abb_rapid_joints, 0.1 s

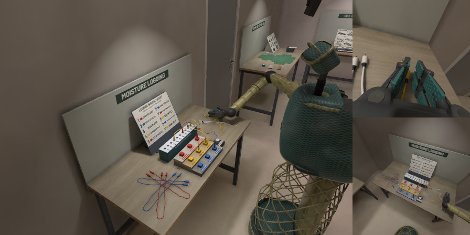R joints 87 63 58 112 -4 65 115, 803 -433 44, 88 -30 -37, -32 -95 0, 17. Torso joints 727. Base. Camera 300 1427 1166, 37 -77 -52, -91 -40 -5
MoveAbsJ [87.3,63.3,58.5,112.4,-4.3,64.7,114.8], vmax, fine, tool0;
g_MoveTo 16.8;
Set_torso [727.4];
Set_base [0.0,0.0,0.0];

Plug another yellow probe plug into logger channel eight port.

MoveAbsJ [86.3,62.5,58.3,111.1,-5.0,64.6,116.0], vmax, fine, tool0;
g_MoveTo 17.1;
